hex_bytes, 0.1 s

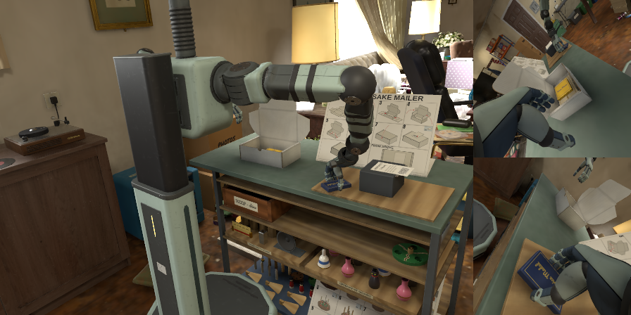R 293 543 1124, -2 100 2, -32 -2 95, 47, tips 13 4 104, 18 63 105, 3 64 105, -10 64 102. L -62 405 1568, 7 100 -4, -89 8 46, 64, tips 12 -1 105, 17 -78 105, 3 -78 105, -11 -78 102. Base. Camera 1283, -3 35 94, 100 9 0

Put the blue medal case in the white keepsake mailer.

8008008008008008009B680080080080080080080C7F17F780080080080080080080080080034C800800800800800800800800800800800800800800800
